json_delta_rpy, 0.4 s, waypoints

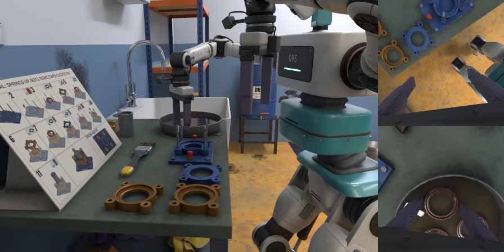R 458 -246 19, 0 0 -100, 27 -96 0, 88. L 320 164 187, 0 0 -100, -64 -77 -1, 128. Base. Camera 583 832 331, -13 -95 -27, -99 15 -2

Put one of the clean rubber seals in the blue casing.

{"right": {"position": {"x": 0.0, "y": 0.2, "z": 0.3}, "grip": 0.57}, "base": {"forward": 0.2, "left": 0.1, "turn_left": 0.0}}
